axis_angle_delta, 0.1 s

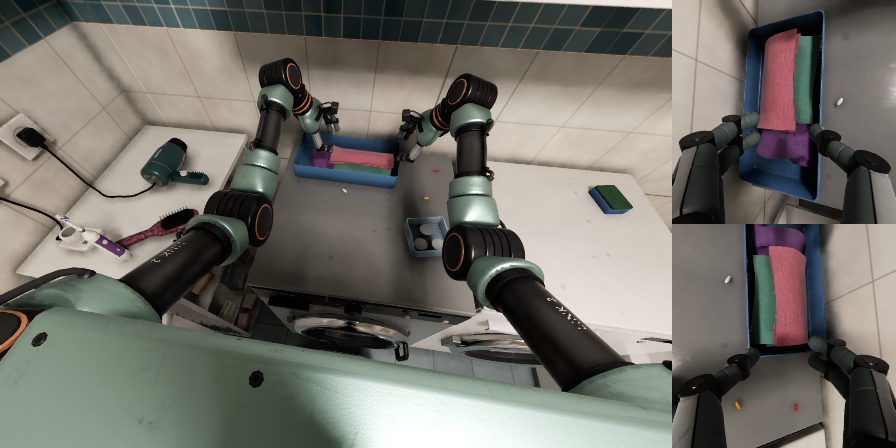R 720 -96 1006, 34 38 -86, 93 -2 36, 53, tips 0 -36 145, 12 35 146, -12 35 146. L 725 116 1006, 33 -40 -86, -93 1 -37, 53, tips 0 36 145, 12 -34 146, -12 -34 146. Base. Head 9 57. Camera 124 11 1486, 53 8 -84, 15 -99 0

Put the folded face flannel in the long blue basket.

right position: -2.3 -1.7 0.2; rotation: 0.33 -0.86 0.39 1.3; gripper: 5.9; thumb: 0.0 -0.3 0.0; index: 0.0 0.3 0.0; middle: 0.0 0.3 0.0
left position: -2.4 1.4 0.2; rotation: -0.51 -0.86 0.00 1.2; gripper: 5.9; thumb: 0.0 0.3 0.0; index: 0.0 -0.3 0.0; middle: 0.0 -0.3 0.0
base: 0.0 0.0 0.0
head: -0.1 0.0
